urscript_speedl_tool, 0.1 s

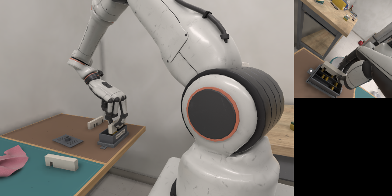R -139 272 690, 2 100 -2, 94 -3 -34, 12, tips 22 48 177, 34 81 178, 9 81 179, -14 61 79, -31 59 72. Base. Camera 1190, 0 23 97, 100 0 0

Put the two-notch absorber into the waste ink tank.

speedl(in_tool([0.000, -0.002, 0.014, 0.00, 0.00, 0.00]), a=5)
rq_move(255)
set_thumb([0.000, 0.000, 0.000])
set_index([0.000, 0.000, 0.000])
set_middle([0.000, 0.000, 0.000])
set_ring([0.000, 0.000, 0.000])
set_little([0.000, 0.000, 0.000])
set_base([0.000, 0.000, 0.00])
